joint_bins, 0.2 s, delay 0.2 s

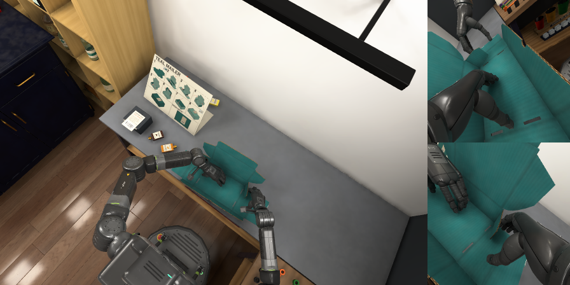R joints 42 36 -50 93 53 -55 22, 522 -121 56, -6 23 -97, 92 40 3, 73, tips 15 3 124, 20 92 125, 4 91 125, -12 91 122, -28 93 108. L joints 55 32 -68 76 90 -56 -52, 499 97 16, 2 -2 -100, -17 99 -3, 96, tips 15 12 123, 21 -106 124, 4 -106 126, -13 -107 122, -28 -103 103. Torso joints 333. Base. Camera 147 -43 1374, 36 18 -91, 61 -79 8

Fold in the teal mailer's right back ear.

121 111 126 129 88 119 155 193 128 128 128 128 128 128 128 128 128 128 128 128 128 128 128 128 128 128 128 128 128 128 255 128 128 128 128 128 128 128 128 127 128 128 128 128 128 128 128 128 128 128
